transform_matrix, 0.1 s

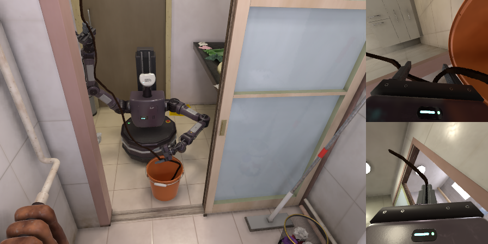R 398 -312 1253, 61 17 77, 71 -53 -45, 4. L 542 34 376, 3 -94 -35, 33 33 -88, 82. Camera 1818 22 1556, -82 13 -56, 13 99 4
right matrix: -0.338 0.714 0.613 0.398 -0.829 -0.535 0.166 -0.312 0.446 -0.452 0.772 1.253; gripper: 0.004
left matrix: -0.942 0.333 0.028 0.542 0.090 0.334 -0.938 0.034 -0.322 -0.882 -0.345 0.376; gripper: 0.082

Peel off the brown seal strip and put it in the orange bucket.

right matrix: -0.339 0.715 0.611 0.398 -0.828 -0.535 0.167 -0.312 0.446 -0.450 0.774 1.253; gripper: 0.000
left matrix: -0.925 0.378 0.036 0.542 0.099 0.333 -0.938 0.035 -0.367 -0.864 -0.346 0.376; gripper: 0.086
